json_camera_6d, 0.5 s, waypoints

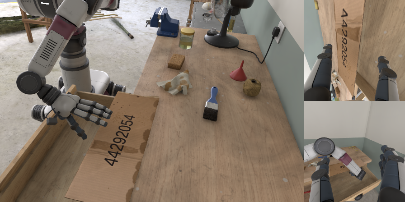R -443 -373 687, 79 47 -39, -57 34 -75, 126, tips 0 -75 145, 23 74 147, 0 74 147, -23 74 147. L -195 84 807, 73 61 29, -65 51 56, 126, tips 0 73 146, 23 -65 152, 0 -76 147, -23 -73 147. Camera 1486, 6 -78 -62
{"right": {"position": [-0.443, -0.373, 0.687], "rotation": [0.215, -0.816, -0.536, -0.570, 0.340, -0.747], "gripper": 0.126, "thumb": [0.000, -0.075, 0.145], "index": [0.023, 0.074, 0.147], "middle": [0.000, 0.074, 0.147], "ring": [-0.023, 0.074, 0.147]}, "left": {"position": [-0.195, 0.084, 0.807], "rotation": [-0.190, 0.600, -0.777, -0.652, 0.515, 0.557], "gripper": 0.126, "thumb": [0.000, 0.073, 0.146], "index": [0.023, -0.065, 0.152], "middle": [0.000, -0.076, 0.147], "ring": [-0.023, -0.073, 0.147]}}

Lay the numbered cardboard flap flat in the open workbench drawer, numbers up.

{"right": {"position": [-0.443, -0.373, 0.687], "rotation": [0.215, -0.816, -0.537, -0.571, 0.341, -0.747], "gripper": 0.126, "thumb": [0.000, -0.075, 0.145], "index": [0.023, 0.074, 0.147], "middle": [0.000, 0.074, 0.147], "ring": [-0.023, 0.074, 0.147]}, "left": {"position": [-0.170, 0.102, 0.814], "rotation": [-0.181, 0.602, -0.778, -0.627, 0.538, 0.563], "gripper": 0.109, "thumb": [0.000, 0.063, 0.145], "index": [0.023, -0.060, 0.147], "middle": [0.000, -0.062, 0.147], "ring": [-0.023, -0.058, 0.147]}}
